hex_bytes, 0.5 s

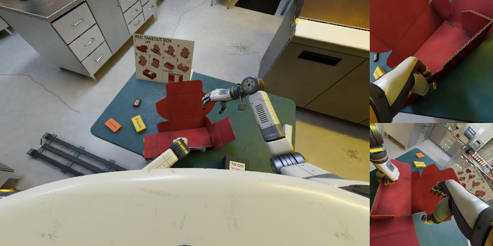R 142 600 401, -12 99 -5, -93 -9 34, 70, tips 14 4 125, 21 89 125, 4 90 125, -12 90 122, -27 90 109. L -6 792 237, 0 97 -24, -1 -24 -97, 0, tips 15 -33 123, 19 -46 124, 5 -45 123, -12 -47 122, -27 -49 109. Base. Head 0 62. Camera 1563, 0 88 47, 100 0 0

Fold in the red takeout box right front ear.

24E86585DA257F0A7342C800800800800800800800800800800800800800800800800800800800800800FFF800800800800800800800800800800800800800800800800800800800800
